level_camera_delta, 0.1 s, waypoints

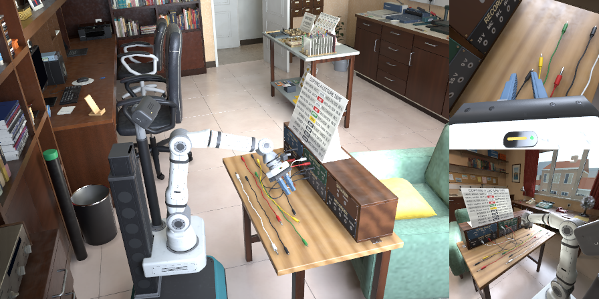R 223 1007 1484, 46 77 -45, -71 1 -70, 26. Camera 1862, -3 47 88, 100 7 0

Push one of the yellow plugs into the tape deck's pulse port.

R499523453499514500500
